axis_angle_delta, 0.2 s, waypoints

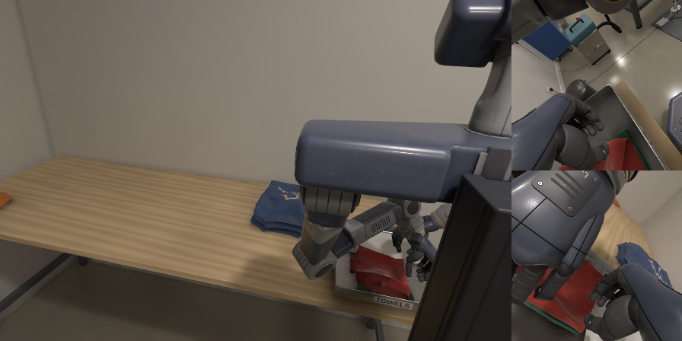R 487 -84 93, 0 17 -99, -1 99 17, 19, tips 15 30 124, 21 64 125, 4 64 125, -13 64 122, -28 65 109. L 363 -91 93, 0 16 -99, 0 99 16, 19, tips 15 -30 124, 21 -64 125, 4 -63 125, -12 -64 121, -27 -66 109. Base. Camera -463 238 734, 90 19 -40, 23 -97 4

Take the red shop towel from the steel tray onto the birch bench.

right position: 0.1 1.1 1.3; rotation: -1.00 0.04 0.00 4.7; gripper: 1.9; thumb: -0.1 -0.1 0.0; index: 0.0 0.0 0.0; middle: 0.0 -0.1 0.0; ring: 0.0 0.0 0.0; little: 0.0 0.0 0.0
left position: 0.1 1.0 1.3; rotation: -1.00 0.04 0.02 4.6; gripper: 1.9; thumb: 0.0 0.1 0.0; index: 0.0 0.0 0.0; middle: 0.0 0.0 0.0; ring: 0.0 0.0 0.1; little: -0.1 0.0 0.0
base: 0.0 0.0 0.0
